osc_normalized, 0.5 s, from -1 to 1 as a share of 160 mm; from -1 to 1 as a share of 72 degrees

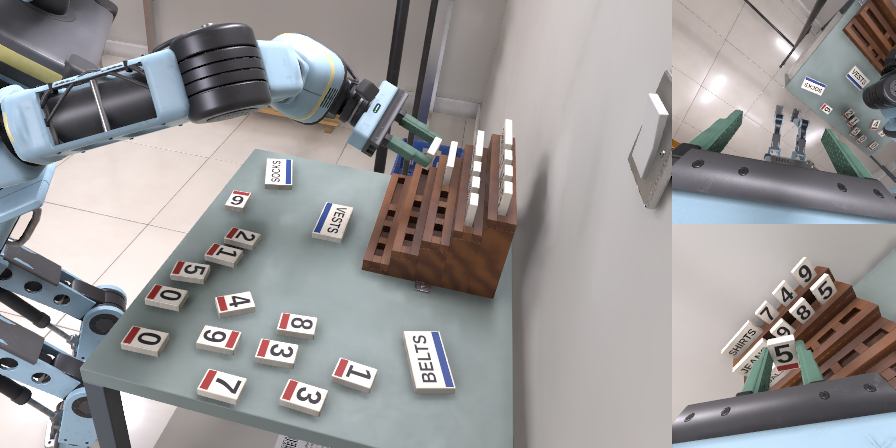R 714 -173 161, 81 -45 -37, -58 -65 -49, 33. L 475 154 384, 0 0 -100, 0 -100 0, 110. Base. Camera 356 -959 594, 22 79 -58, 97 -21 8

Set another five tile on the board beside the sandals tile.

[0.162, -0.099, -0.174, -0.393, 0.079, 0.139, 1.00, 0.000, 0.000, 0.000, 0.000, 0.000, 0.000, -1.00, 0.000, 0.000, 0.000]
